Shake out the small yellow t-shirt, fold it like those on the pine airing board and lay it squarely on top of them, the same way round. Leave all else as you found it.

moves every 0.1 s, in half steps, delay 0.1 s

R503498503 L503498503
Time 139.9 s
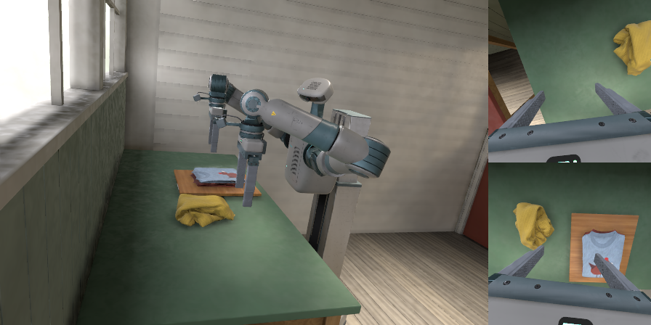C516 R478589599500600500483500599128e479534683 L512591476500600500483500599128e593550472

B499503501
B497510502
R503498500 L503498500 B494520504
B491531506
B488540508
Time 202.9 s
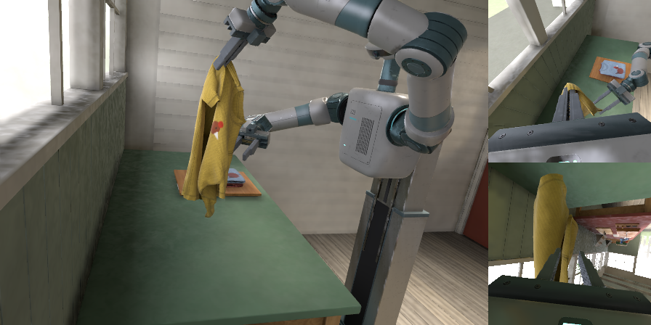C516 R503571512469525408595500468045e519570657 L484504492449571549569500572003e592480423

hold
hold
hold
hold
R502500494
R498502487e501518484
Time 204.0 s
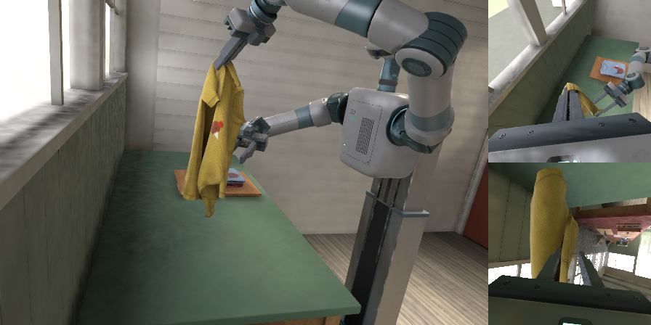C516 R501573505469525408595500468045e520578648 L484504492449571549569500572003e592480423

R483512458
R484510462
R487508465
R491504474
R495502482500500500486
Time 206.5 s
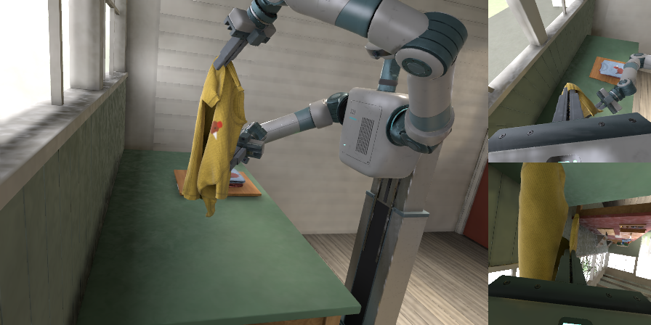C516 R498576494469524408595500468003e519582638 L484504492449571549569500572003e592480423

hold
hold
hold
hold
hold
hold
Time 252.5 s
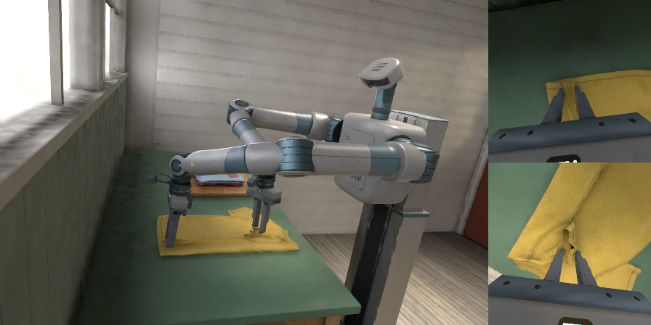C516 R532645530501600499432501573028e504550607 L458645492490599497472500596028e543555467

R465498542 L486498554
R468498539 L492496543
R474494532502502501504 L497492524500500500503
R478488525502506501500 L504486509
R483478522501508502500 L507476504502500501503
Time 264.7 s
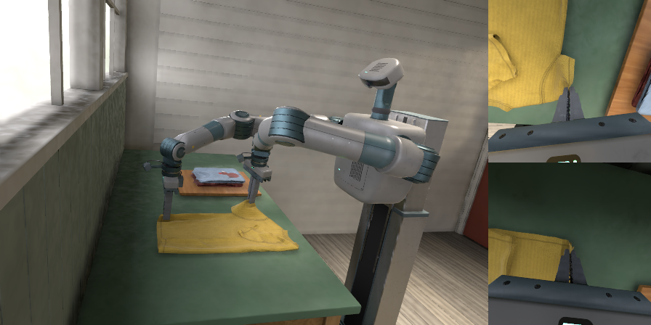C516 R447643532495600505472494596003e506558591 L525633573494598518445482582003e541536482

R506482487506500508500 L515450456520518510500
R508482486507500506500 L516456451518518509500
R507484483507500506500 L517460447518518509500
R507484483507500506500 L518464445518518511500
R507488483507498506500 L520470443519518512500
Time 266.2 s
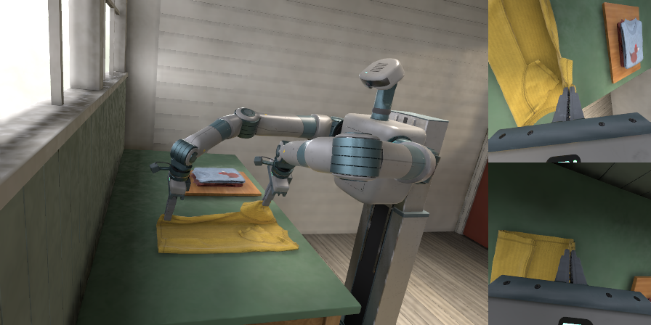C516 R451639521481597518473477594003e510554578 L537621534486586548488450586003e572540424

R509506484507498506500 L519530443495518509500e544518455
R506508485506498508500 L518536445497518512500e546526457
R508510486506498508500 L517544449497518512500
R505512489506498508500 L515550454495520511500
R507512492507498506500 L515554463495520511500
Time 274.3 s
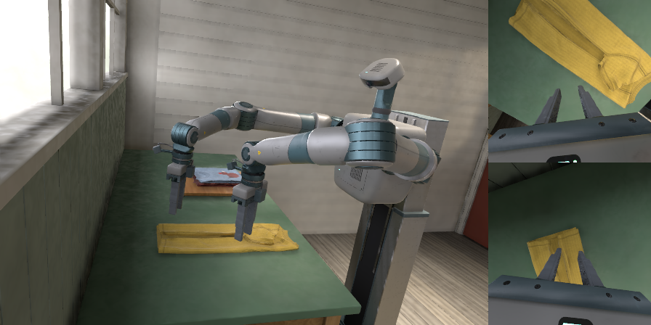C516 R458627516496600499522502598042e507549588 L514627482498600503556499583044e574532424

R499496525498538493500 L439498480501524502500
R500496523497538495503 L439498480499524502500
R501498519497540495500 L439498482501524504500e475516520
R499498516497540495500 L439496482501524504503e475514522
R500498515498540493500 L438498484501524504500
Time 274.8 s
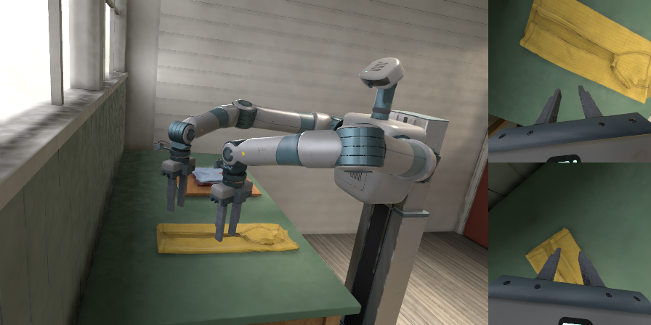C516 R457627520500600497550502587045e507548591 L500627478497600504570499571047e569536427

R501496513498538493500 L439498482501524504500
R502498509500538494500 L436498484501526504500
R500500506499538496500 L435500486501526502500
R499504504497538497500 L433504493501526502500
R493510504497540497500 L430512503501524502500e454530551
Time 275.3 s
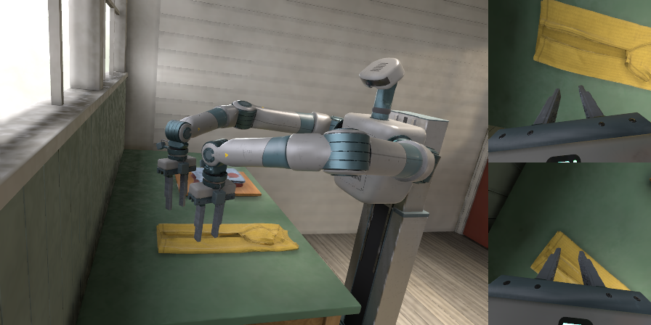C516 R457627522504600496573500569045e506549592 L486627474497600506583499556047e563541433

R487518502497540497500 L427520514501524502500
R482526499496540499500 L425524522501526502500
R478532496496538499500 L423532530501526502500
R476536495496538499500 L421534535501526504500
R476534495496536499500 L425534537501524504500
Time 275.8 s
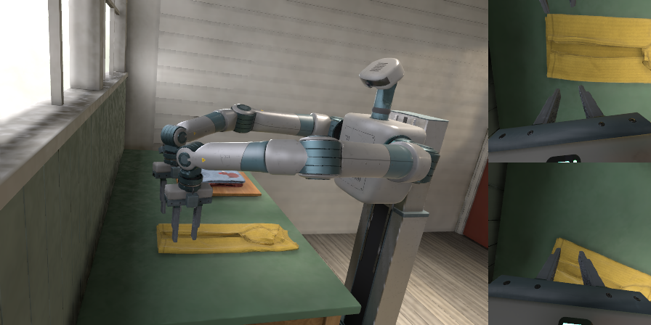C516 R452633521504600492590500544045e507554589 L469633478497600509592499539047e551550448

R478528496496530499500 L436530534501520504500
R485522496498524499500 L451524525501514502500
R490514497498516499500 L465516519499510502500
R496506499 L483508510499506502500
R502502501499504502500
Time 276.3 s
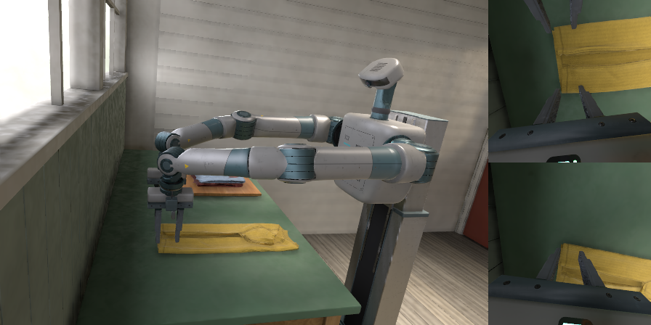C516 R448638520504599490596499528045e508558585 L458638484498599510596499528047e544558464

hold
hold
hold
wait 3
L506496500
hold
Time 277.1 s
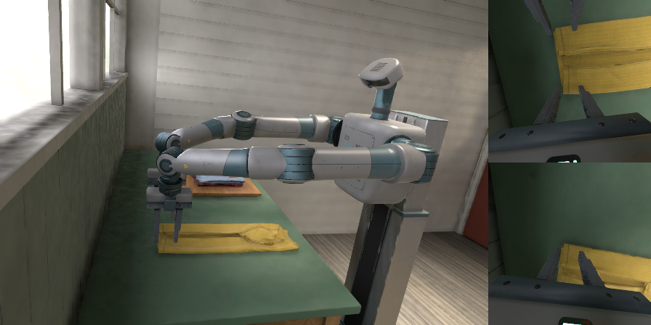C516 R448639520503599490596500528045e508558586 L458638484497599510596500528047e544558464

hold
hold
hold
R503502503 L504502501
R503506503501500498500 L504506501501500498500
R503512503501500496500 L504512501
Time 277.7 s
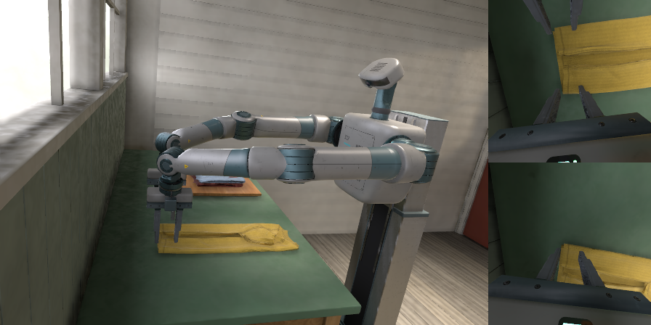C516 R448639520503599490596500528045e508559585 L458639483497599510596500528047e544558464

R504516501 L506518500501500496500
R502520501501500496500 L504522499501500496500
R502520501501500496500 L504524499501500496500
R504520501501500496500 L506522502501500496500
R505518504503500497500 L506520500501500496500
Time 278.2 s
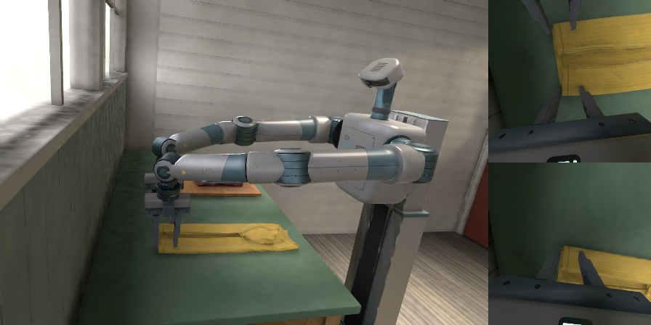C516 R447644520507599490596496528045e511564578 L458644483500599511596497528047e542563468

R505514504 L506514502
R507510504e532532434 L506508502499500498497
R509504505500500500500 L506504500
R511502505
L506500502500500500500
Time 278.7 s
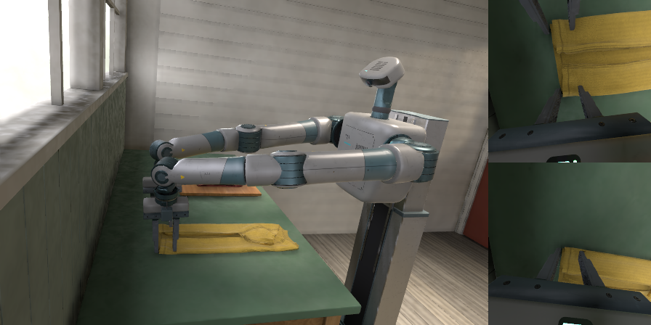C516 R447646519508599491596495528045e515568570 L458646483502599511596495528044e541565473

hold
hold
L508496500500500500503
L508496500500500500503
R509496505500500500500
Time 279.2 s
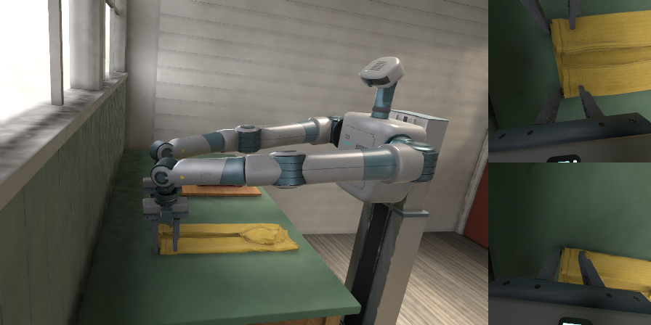C516 R447646520508599491596495528045e514568570 L458646483502599511596494528047e541565473

hold
hold
R509498505
hold
hold
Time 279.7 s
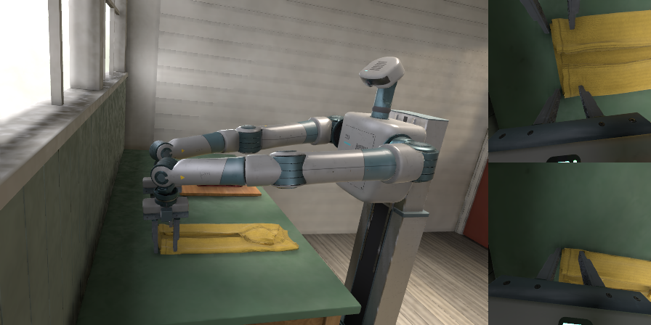C516 R447646520508599491596495528045e516568568 L458646483503599512596494528047e541565473

hold
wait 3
L510498503
hold
hold
hold
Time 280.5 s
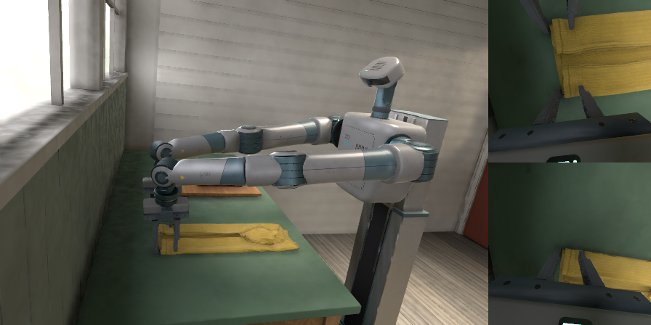C516 R447647520508599491596495528045e516568567 L458646483502599512596494528047e542565472

L506496502
hold
hold
hold
R511498505 L508500502
R511502505 L508502502
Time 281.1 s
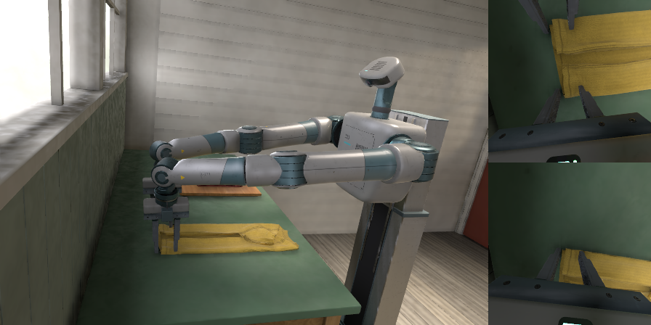C516 R447647520508599491596495528045e516568567 L458646483502599512596494528047e541565472

R511504505 L508506502
R511506505 L506506502
R511506505 L505506504
R513506506 L505508504
hold
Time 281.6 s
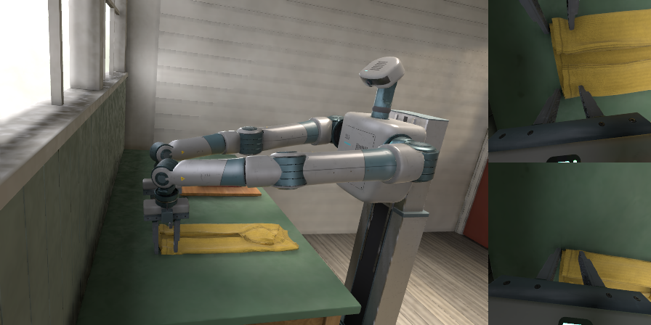C516 R447648520508599491596495528045e517569566 L458647483502599512596494528047e541566473

R511506505500500500495 L508506502499500502494
hold
R513506504500500500493 L510506503500500500490
R513504504
R513504506500500500495 L507506504500500500496
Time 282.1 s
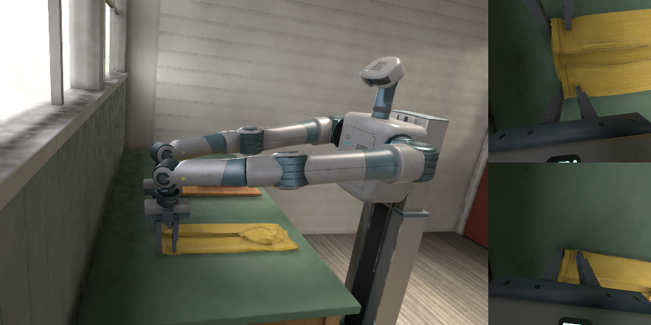C516 R448648520508599492596495528034e515569569 L459647483502599511596495528033e542565472

R513504506 L509506505
R513506506500500500494 L510506503499500502493
R513504506 L510504503
R511504505500500500494 L510506503500500500495
R513506506 L510506503
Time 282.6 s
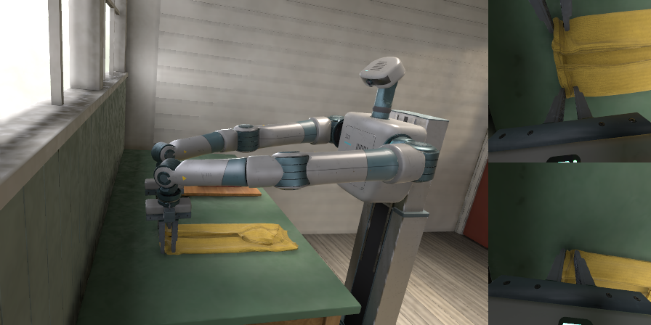C516 R449647520508599492596495528017e512569576 L460647484502599511596495528017e543564469

R511506505498500499494 L510506503500500500494
R511506505 L512506503
R511506505500500500497 L510506503502500501496
R511504505 L510506503
R511506505 L510506503
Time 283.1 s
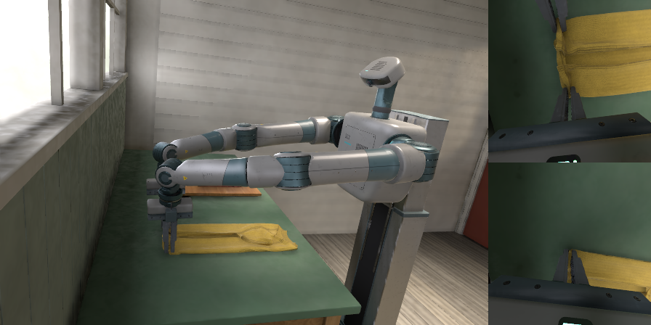C516 R450647520508599491596495528008e510569581 L461647484502599511596495528007e543564466

R512506503 L512506503
R512504503 L512506503
hold
L508506502
hold
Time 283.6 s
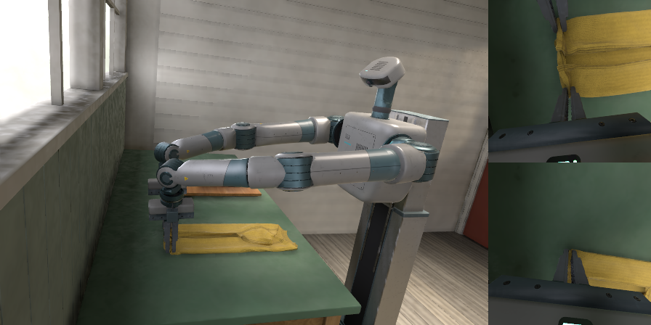C516 R451647521507599491596495528008e509568583 L462647484502599512596495528007e544564465

hold
hold
R507502504 L506504502
R507492504 L508494502
R509478505 L510482503499502502500
R511458505 L512462503
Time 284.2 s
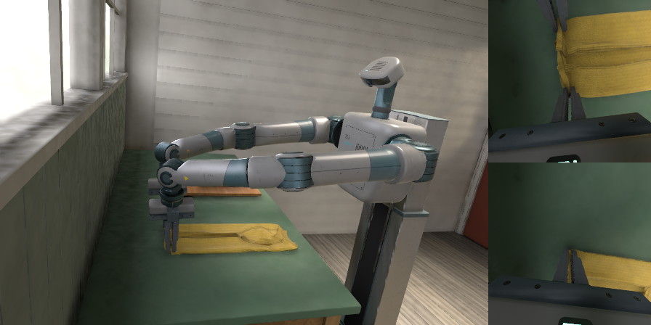C516 R451647521508599492596495528007e509568584 L462646485502599512596495528007e544563463

R517438505499500502500 L516442503
R523424507499498504500 L521426506499500504500
R531422509 L529420506
R537422511497500503500 L538420511499500504500e521444456
R547424511497500503500 L547424511499500504500e523442455
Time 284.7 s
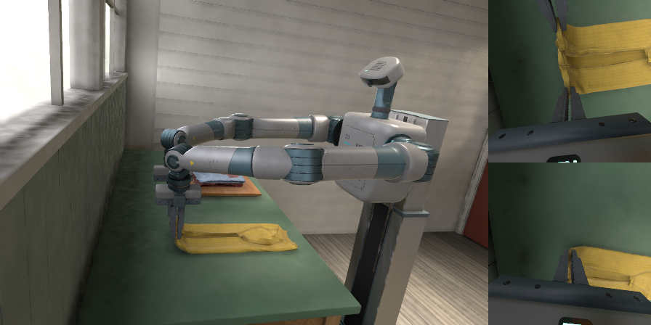C516 R456632522505599491596497528007e505559595 L467632486499599511596498528006e548553453

R554428516 L552428513
R560432515499500502500 L558432515499500502500
R564438516499500502500 L564438516499500502500
R568444518 L570444518
R572450519 L574450517
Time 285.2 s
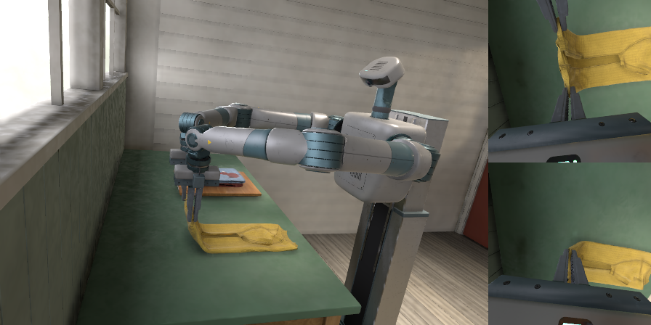C516 R468618525503599490596500528007e504551609 L479618489497599509596501528006e556541442

R578456518500500500500 L576454518500500500500e533462464
R580462519 L580462519
R581468521500500500500 L581468521499500502500
R583474522 L583474522
R585478523499500502500 L586480521
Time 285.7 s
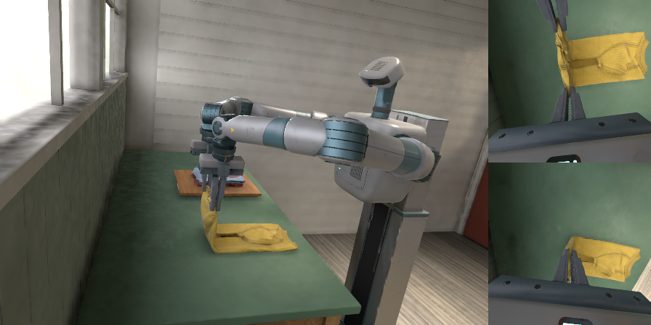C516 R485610529502599490596501528007e504546619 L496610493495599509596502528006e565533433

R586486521 L586484521500502500500e531482472
R586490521 L588490521e531484472
R588496521498500499500 L588496521e528488475
R587502523 L587502523500500500500e523494479
R588508521 L588510521e523496479
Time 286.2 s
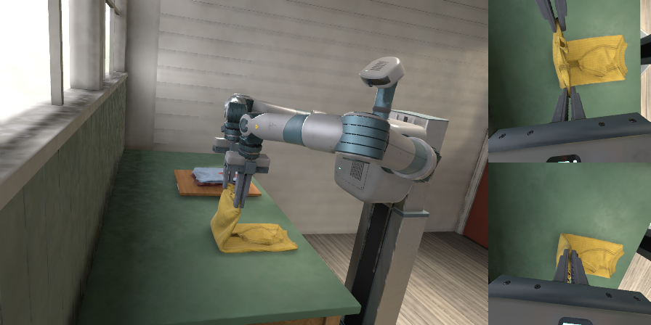C516 R504608534500599489596503528007e504544626 L514609497494599509596503527006e572529426

R586512521500500500500 L586512521
R584518520 L584518520500500500500
R584526520e500506508 L584526520
R579532521 L581534521
R577538520 L577538520
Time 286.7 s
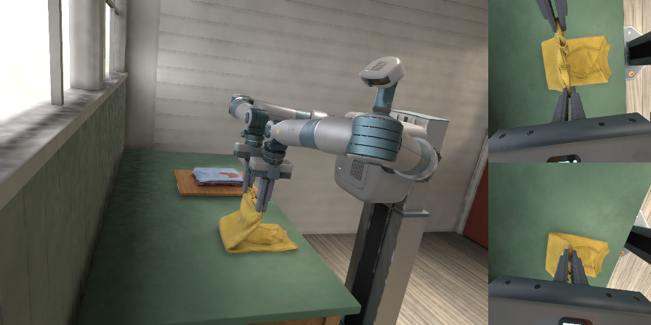C516 R521613538499599489596504528007e505545629 L532613502493599508596504527006e576530423

R574544519500500500500 L574544519500500500500
R570552518 L568552518
R566560517 L565560514e492532498
R559564513 L558564515e490534497
R551570511 L551570513
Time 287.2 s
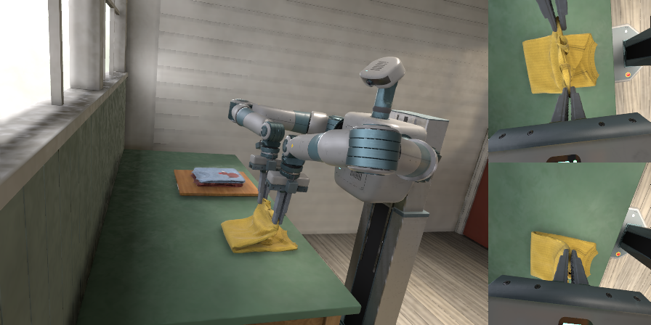C516 R536625542499599489596504528007e504552627 L546625505493599508596505528006e575535422

R541572510 L541574510500500500500
R529570508 L529570508
R519564507499500502500 L519562506
R513550504 L513550504499500502500
R508536502e501520498 L508536502
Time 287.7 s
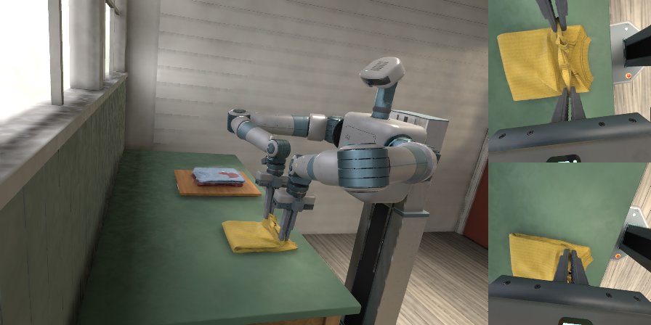C516 R542639543499599489596504528007e504563625 L552640507493599508596505528006e572546422

R504518501e500508500 L504520501
R502508501
hold
L502498501
hold
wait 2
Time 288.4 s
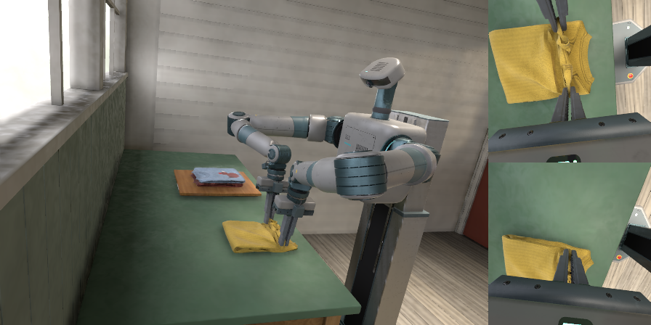C516 R542642543498599489596505528007e504564625 L553643507492599508596505528007e572549422

L500498500
R500498500 L498500501
L496500501
hold
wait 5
R508500500 L512498503501500498500
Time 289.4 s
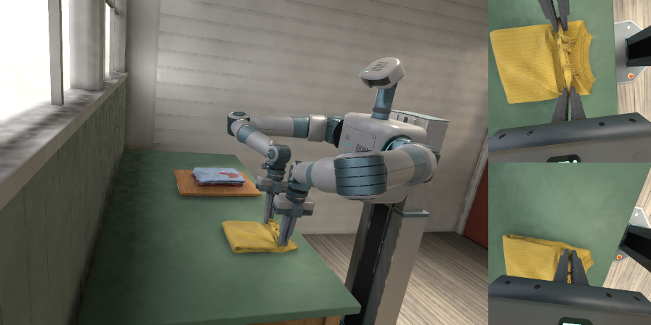C516 R542642543498599489596505528007e504564625 L552643507492599508596505528006e572549422

R516500503501500498500 L519496506501500496500
R520500504502500494500 L525496507502500492500
R519500506502500492500 L523496509502500492500
R513500504502500492500 L515498506502500492500
R509500505
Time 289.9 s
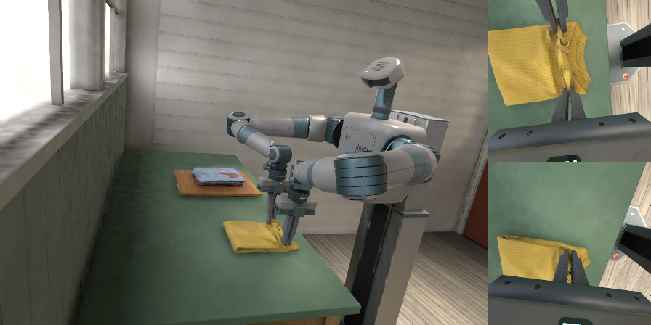C516 R545642544502599490596501528007e504565624 L556642508497599510596501528007e572549422

hold
hold
R502498501
hold
R502498501500500500506 L502498501500500500506
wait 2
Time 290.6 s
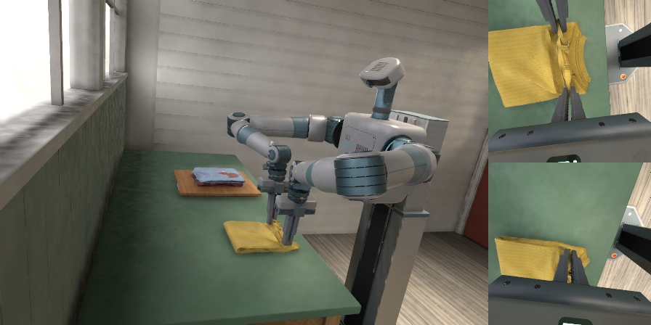C516 R545642544503599490596500528013e504565624 L556642508498599510596499528013e572549422

hold
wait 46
R502498501500500500495 L504498501500500500496
R503498503501500498500 L504498501501500498500
R505498504502500494511 L508498502501500496511
R511498505503500490500 L511498505504500493500
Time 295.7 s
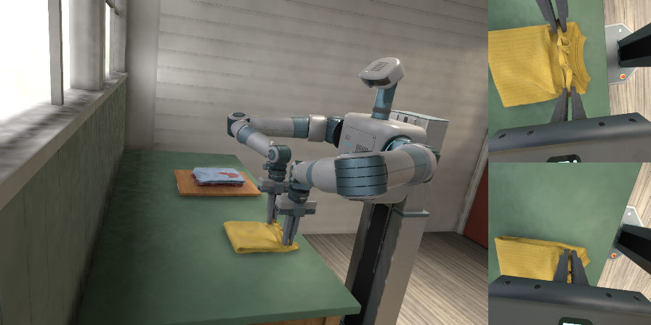C516 R546642544504599490596499528008e504565625 L556642508498599510596499528008e572549422

R515498504501500488518 L517498507505500489509
R523498507504500487500 L523500509504500485500e501500496
R527500508504500487500 L527500508504500485500e500500500
R535500510504500487500 L533500509504500487500e500502500
R538502511503500488500 L538500511503500490500e498504501
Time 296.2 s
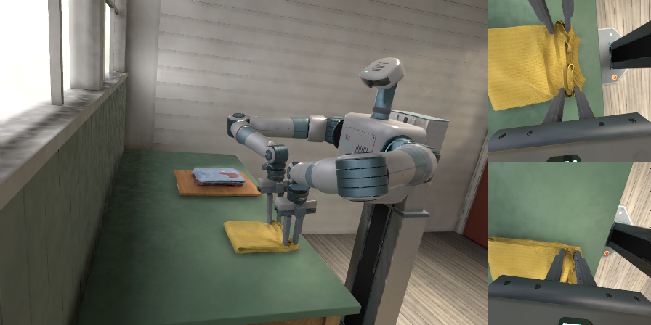C516 R550642545514599493595488528026e504567625 L561642509508599514595488527025e573549421

R540502512503500488500 L540502512503500490500
R538500513503500490500 L538502511503500490500
R530502511503500490500 L531502509503500490500
R523500509502500492504 L521498506502500492504
R513496504502500494500 L513494506502500494500
